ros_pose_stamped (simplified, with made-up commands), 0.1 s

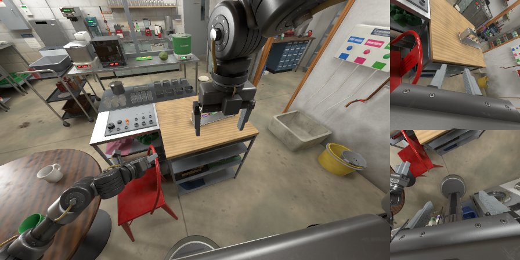R 368 -123 1359, 0 0 -100, 0 -100 0, 110. L 507 131 1075, 73 -47 -49, -19 -83 52, 40. Base. Head -10 45. Camera 130 -14 1602, 70 -12 -71, -17 -98 0
right_pose: {position: {x: 0.3675, y: -0.1231, z: 1.3589}, orientation: {x: -1.000, y: 0.001, z: 0.001, w: 0.000}}
right_gripper: {position: 0.1100}
left_pose: {position: {x: 0.5071, y: 0.1310, z: 1.0751}, orientation: {x: 0.864, y: 0.027, z: 0.413, w: 0.286}}
left_gripper: {position: 0.0402}
base: {forward: 0.0000, left: 0.0000, turn_left: 0.000}
head: {pan: -0.175, tilt: 0.784}

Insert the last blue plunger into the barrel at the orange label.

right_pose: {position: {x: 0.3674, y: -0.1234, z: 1.3586}, orientation: {x: -1.000, y: 0.001, z: 0.000, w: 0.000}}
left_pose: {position: {x: 0.4919, y: 0.1756, z: 1.0469}, orientation: {x: 0.878, y: 0.043, z: 0.423, w: 0.221}}
base: {forward: -0.0001, left: 0.0000, turn_left: 0.000}
